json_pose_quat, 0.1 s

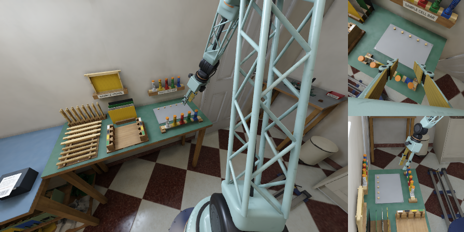R 754 -212 187, 37 14 -92, 35 -94 -1, 60. Camera 59 179 710, 70 -28 -66, -37 -93 0
{"arm": {"position": [0.754, -0.212, 0.187], "rotation": [0.039, -0.964, -0.171, -0.199], "gripper": 0.060}}

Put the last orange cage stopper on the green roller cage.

{"arm": {"position": [0.777, -0.212, 0.201], "rotation": [0.038, -0.963, -0.171, -0.206]}}
